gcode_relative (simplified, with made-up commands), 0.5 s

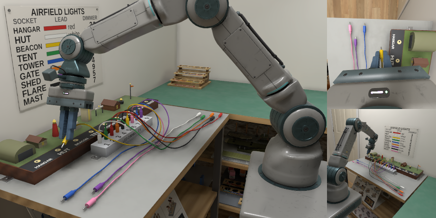R 624 220 107, -1 35 -94, 100 2 0, 10. Base. Camera 138 847 426, 31 -90 -31, -94 -33 0

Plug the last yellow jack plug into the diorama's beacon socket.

G91 G1 X53.9 Y-30.5 Z34.8 A-26.2 B-0.6 C6.1 S0.2
